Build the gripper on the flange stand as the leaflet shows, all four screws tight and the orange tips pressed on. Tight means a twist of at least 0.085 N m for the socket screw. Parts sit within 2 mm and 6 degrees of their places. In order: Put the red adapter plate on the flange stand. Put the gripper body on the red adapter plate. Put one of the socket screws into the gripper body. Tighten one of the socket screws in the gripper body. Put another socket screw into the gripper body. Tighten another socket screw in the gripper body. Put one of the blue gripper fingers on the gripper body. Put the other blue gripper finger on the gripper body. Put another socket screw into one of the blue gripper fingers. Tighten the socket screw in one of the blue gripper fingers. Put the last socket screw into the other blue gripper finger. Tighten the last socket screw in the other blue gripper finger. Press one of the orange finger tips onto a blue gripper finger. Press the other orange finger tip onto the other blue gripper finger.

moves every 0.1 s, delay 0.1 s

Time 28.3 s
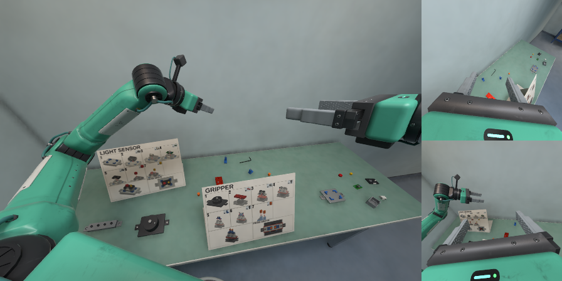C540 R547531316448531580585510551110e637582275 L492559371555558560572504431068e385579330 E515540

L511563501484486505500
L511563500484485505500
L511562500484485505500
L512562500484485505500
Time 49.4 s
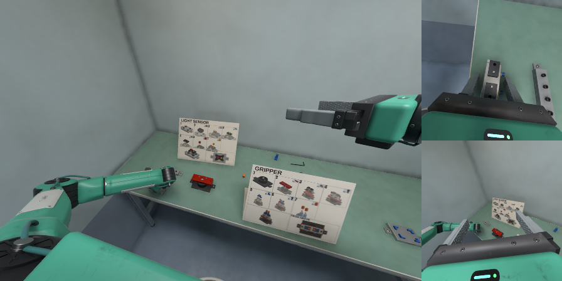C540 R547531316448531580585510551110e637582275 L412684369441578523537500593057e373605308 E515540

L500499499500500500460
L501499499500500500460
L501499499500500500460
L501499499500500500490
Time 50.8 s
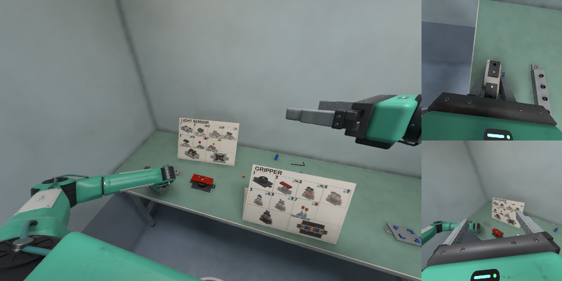C540 R547531316448531580585510551110e637582275 L412681369442578523537500593036e373604307 E515540

L509462497496504500500
L516461495491509499500
L524465494486515498500
L531472492481521497500
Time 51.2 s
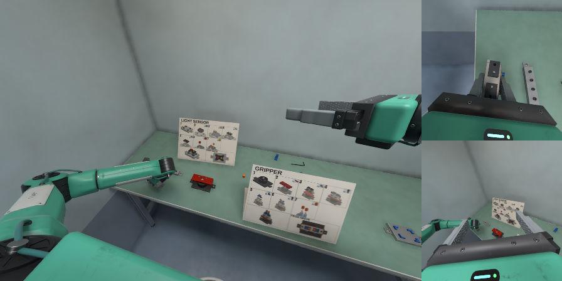C540 R547531316448531580585510551110e637582275 L416666368445581522546508589036e370599309 E515540

L536477491479524496500
L537479491479525495500e512493517
L538480491480526495500e513494517
L538482490481526494500e514496516
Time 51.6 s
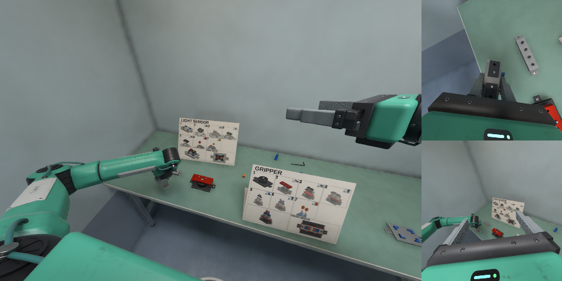C540 R547530316448531580585510551110e637581275 L431657365456589514573527563036e373595313 E515540

L540483490482527493500
L539484490483527492500
L540484490485528492500
L539484490486528491500
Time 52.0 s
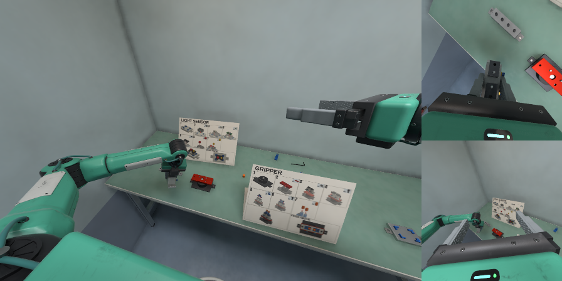C540 R546530316448531580585510551110e637581275 L447651361469595505593529522036e378594319 E515540

L540485489486528490500
L540485489487528489500
L540485490489529489500
L540484490490529488500
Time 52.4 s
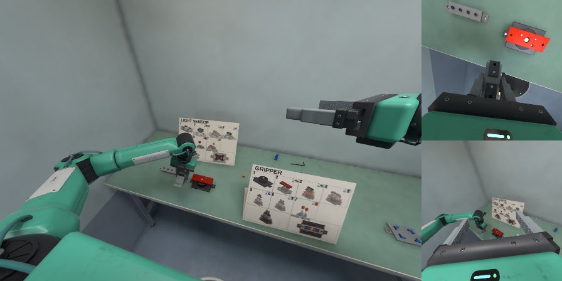C540 R546530316448531580585510551110e637581275 L464645357484599496596515477036e385594325 E515540

L539484490491528488500
L539484490492528487500
L539484490493529486500
L539484490494529485500
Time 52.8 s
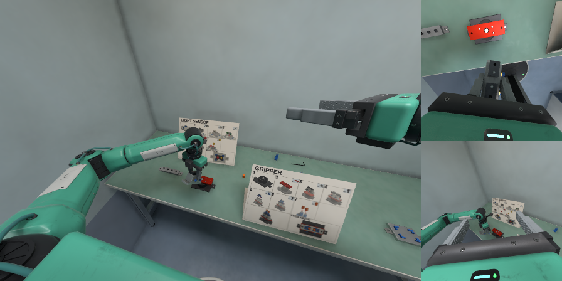C540 R546530316448531580585510551110e637581275 L480639354498599487579494439036e393594329 E515540

L539484490495528485500
L539484489497528484500
L539484490498528483500
L538483490499528483500
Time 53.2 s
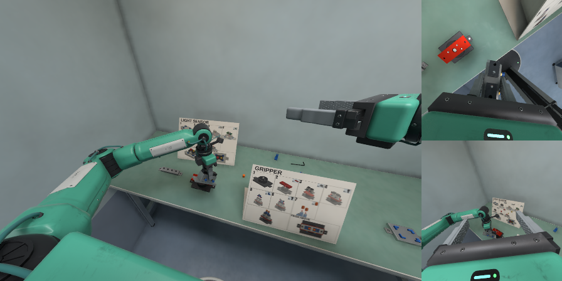C540 R546530316448531580585510551110e637581275 L497633350513597479543475413036e401596333 E515540

L539483490500527483500
L539484490501527482500
L539484490501527481500
L538483490502526480500
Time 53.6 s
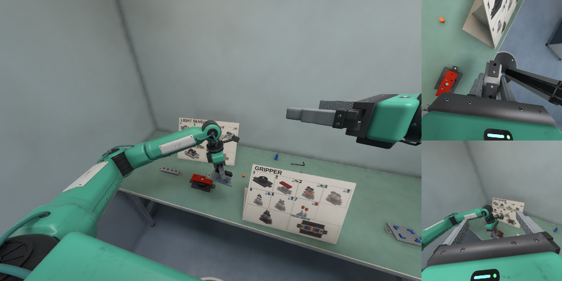C540 R546530316448531580585510551110e637581275 L513627346527592471499470404036e411598336 E515540

L538483490504525480500
L538483490505525479500
L538483490506524479500
L537483490507522479500
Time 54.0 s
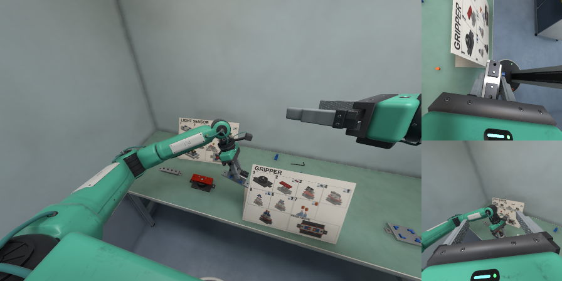C540 R546530316448531580585510551110e637581275 L530621342541584464456483412036e421601337 E515540

L536483491506517484500
L534484491504511490500
L530486492502505495500
L524489493
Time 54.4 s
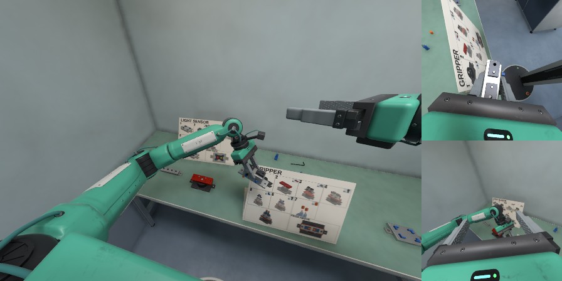C540 R546530316448531580585510551110e637581275 L545615339548578460436500423036e432602338 E515540

L512493496500500499500
L503496498
hold
hold
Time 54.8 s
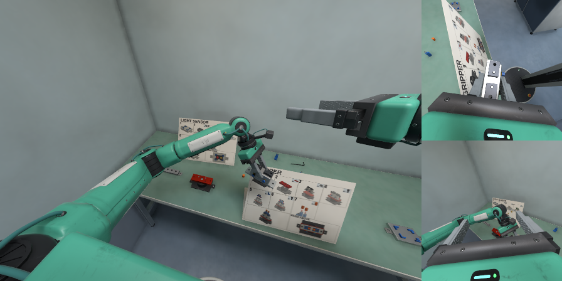C540 R546530316448531580585510551110e637581275 L550613338549578460436501423036e438601339 E515540

hold
hold
L498498499
L497498499
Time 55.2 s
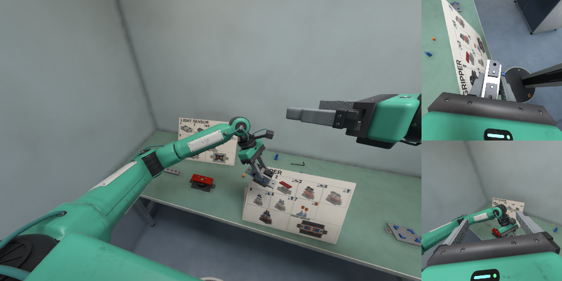C540 R546530316448531580585510551110e637581275 L550613338549577460436501423036e438601339 E515540

hold
hold
hold
hold
B502502504
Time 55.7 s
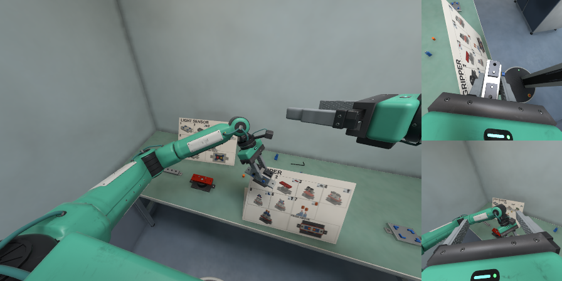C540 R546530316448531580585510551110e637581275 L550613338549577460436501423036e438601339 E515540

B507508515
B515517531
B523527547
B529534559
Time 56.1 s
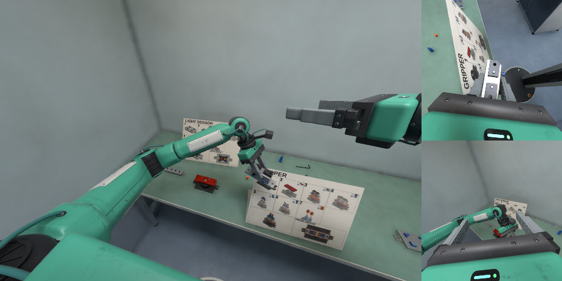C539 R546530316448530580585511551110e634581278 L549613339548578460436501423036e435601341 E515540

B533539567
B534541572
B533541571
B531538566
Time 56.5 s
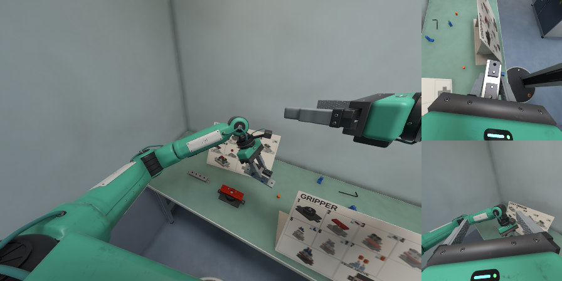C540 R546531316448531580585511551110e636581274 L549613338549577460436500423036e437601337 E515540

L500496495 B527532557
B521524544
B514516528
B506507512
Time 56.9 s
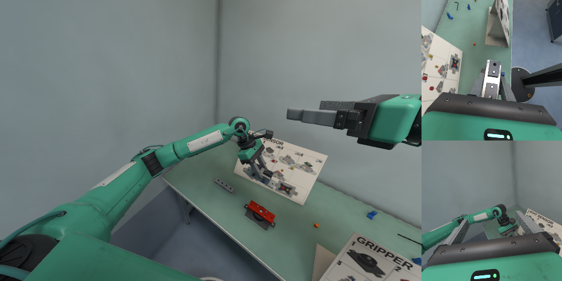C540 R546530315448531580585510551110e638581273 L550613337549577460436501423036e439601337 E515540

hold
hold
hold
hold
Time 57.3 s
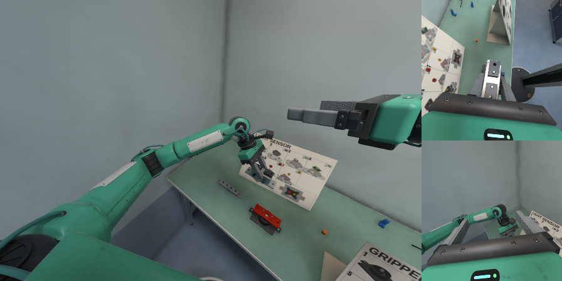C539 R546530315448531580585510551110e637581275 L550613338549578460436501423036e437601339 E515540

hold
hold
hold
hold
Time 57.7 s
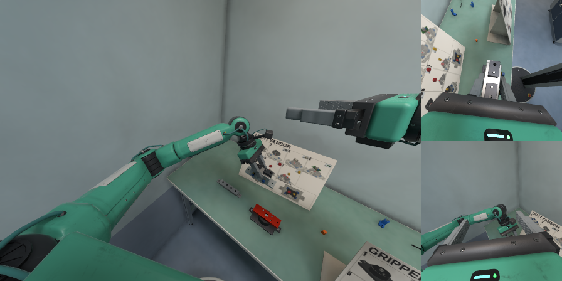C540 R546531316448531580585511551110e637581274 L550613338549577460436501423036e438601338 E515540

hold
L499501499
L498513500
L498528500
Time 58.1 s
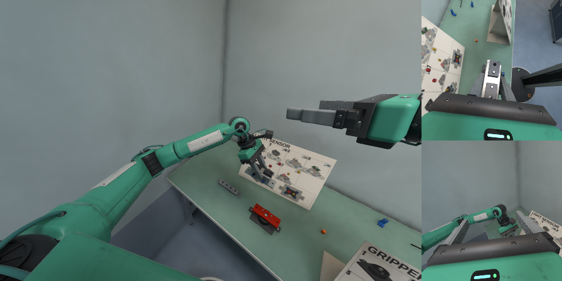C540 R546530316448531580585510551110e637581275 L550613338549578460436501423036e437601339 E515540

L498545500
L499556500
L499563499
L499561500500499500500
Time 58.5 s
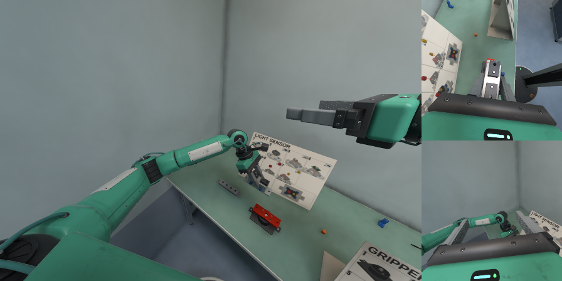C540 R546530316448531580585510551110e637581275 L550631339549577460436500423036e436609335 E515540

L498555500
L498546499
L499536499
L499526499
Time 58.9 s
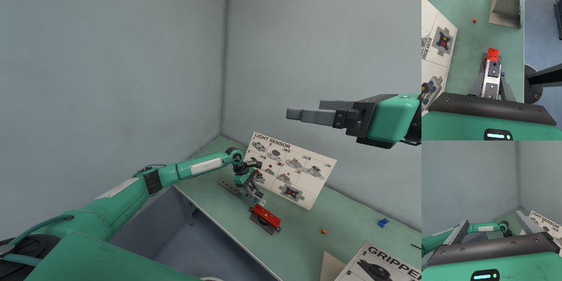C540 R546530316448531580585510551110e637581275 L550655339549577460436500423036e436617329 E515540

L499513499
hold
hold
hold
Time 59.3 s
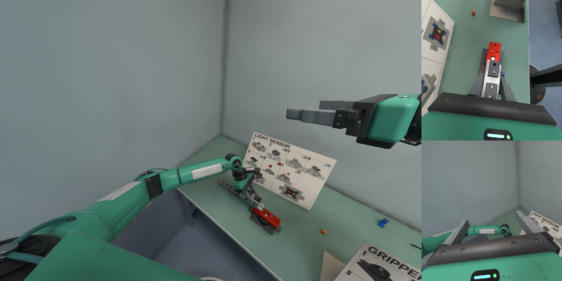C540 R546530316448531580585510551110e637581275 L550663339549578460437500423036e436620327 E515540

hold
hold
L498498500
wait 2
L499497499
hold
L501498497
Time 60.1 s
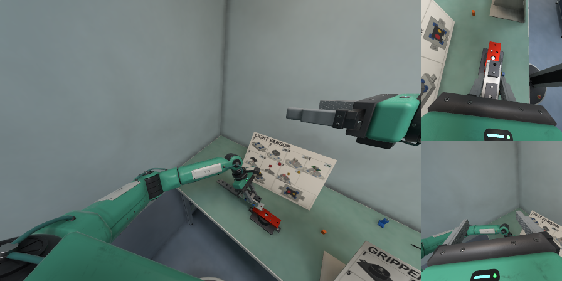C540 R546530316448531580585510551110e637581275 L550663339549578460437500423036e436620327 E515540

L513499488
L526500477
L533500470
L532501471e529507492
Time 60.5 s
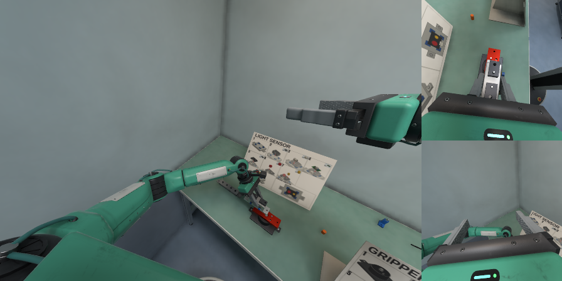C540 R546530316448531580585510551110e637581275 L558663333549578460437500423036e441621326 E515540

L524505478
L515509486
L505506493501500499500
hold
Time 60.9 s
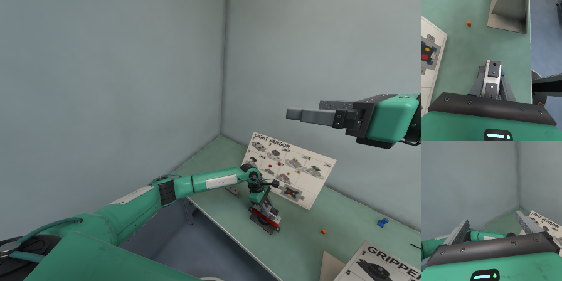C540 R546530316448531580585510551110e636581275 L567667325549578460437500423036e449623323 E515540

L498498499
hold
hold
hold
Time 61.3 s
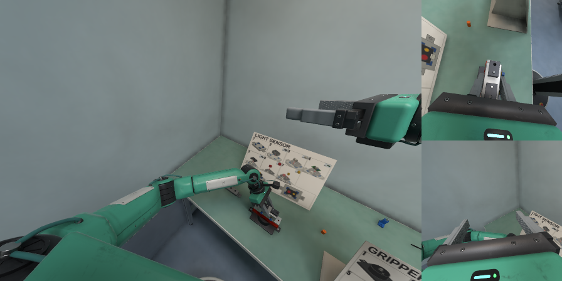C540 R546530316448531580585510551110e637581275 L567667325549578461436501423036e450624323 E515540

L499499500
L499500500
L498501499499501500500
L498501499
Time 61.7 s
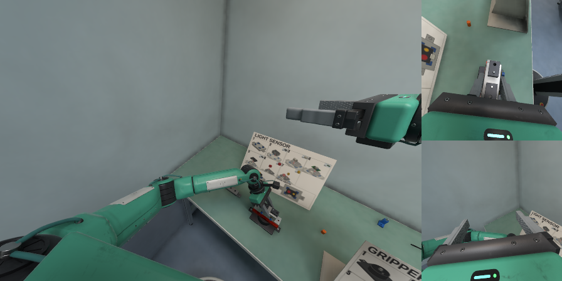C540 R546530316448531580585510551110e637581275 L567668325549578461436501423036e450624323 E515540

L499501499500500500500
L499501499
L498501499
L498501499
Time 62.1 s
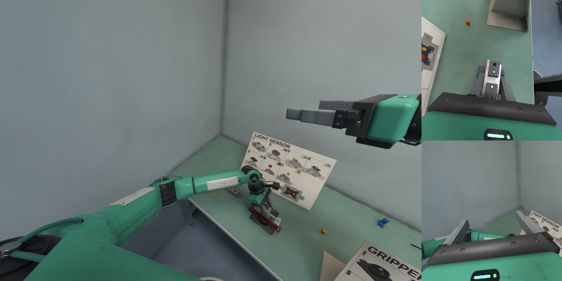C540 R546530316448531580585510551110e637581275 L567669325549578460436501423036e450624322 E515540

L499502500
L499501500
L498500499
L498500499
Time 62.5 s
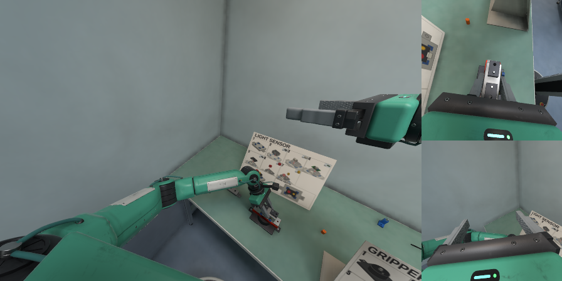C540 R546530316448531580585510551110e637581275 L567670325549578460436501423036e451625322 E515540

hold
hold
L498498499500500500500
hold
L499498500
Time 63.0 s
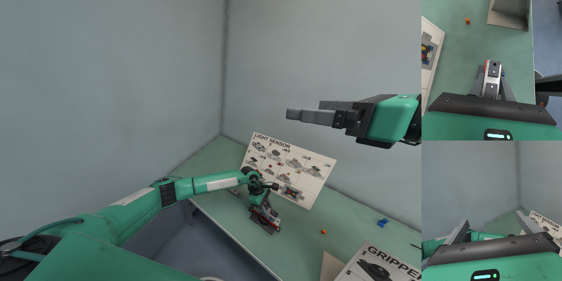C540 R546531316448531580585510551110e637581275 L567670325549578460436501423036e450625322 E515540

hold
L498498499
hold
hold
